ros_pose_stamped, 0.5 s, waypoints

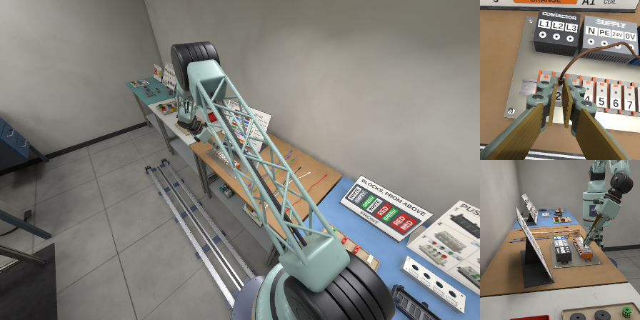R 992 26 96, 18 -47 -86, -93 -35 0, 8. Base. Head -20 44. Camera 57 182 861, 67 -25 -70, -34 -94 0
pose: {position: {x: 0.9924, y: 0.0262, z: 0.0959}, orientation: {x: 0.795, y: -0.548, z: 0.214, w: 0.150}}
gripper: {position: 0.0083}
base: {forward: 0.0000, left: 0.0000, turn_left: 0.000}
head: {pan: -0.351, tilt: 0.769}

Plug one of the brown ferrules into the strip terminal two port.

pose: {position: {x: 0.9926, y: 0.0261, z: 0.0838}, orientation: {x: 0.795, y: -0.548, z: 0.215, w: 0.150}}
gripper: {position: 0.0044}
